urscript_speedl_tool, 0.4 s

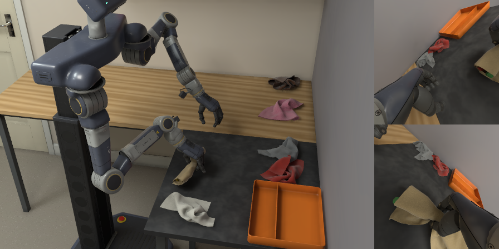R 17 1080 1377, 2 100 0, 99 -2 -16, 2, tips 17 33 124, 21 51 126, 4 49 125, -12 48 121, -28 90 109. L 86 1016 1610, 2 100 -1, -91 2 42, 40, tips 15 -20 124, 21 -75 125, 4 -75 125, -12 -75 122, -28 -77 109. Base. Camera 1129, -1 54 84, 100 1 0

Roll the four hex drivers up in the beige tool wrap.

speedl(in_tool([0.001, 0.000, 0.002, 0.00, 0.00, 0.00]), a=5) # right
rq_move(255) # right
set_thumb([0.000, 0.000, 0.000]) # right
set_index([0.000, 0.000, 0.000]) # right
set_middle([0.000, 0.000, 0.000]) # right
set_ring([0.000, 0.000, 0.000]) # right
set_little([0.000, 0.000, 0.000]) # right
speedl(in_tool([-0.001, 0.000, 0.002, 0.00, 0.00, 0.00]), a=5) # left
rq_move(148) # left
set_thumb([0.000, 0.000, 0.000]) # left
set_index([0.000, 0.000, 0.000]) # left
set_middle([0.000, 0.000, 0.000]) # left
set_ring([0.000, 0.000, 0.000]) # left
set_little([0.000, 0.000, 0.000]) # left
set_base([0.000, 0.000, 0.000])
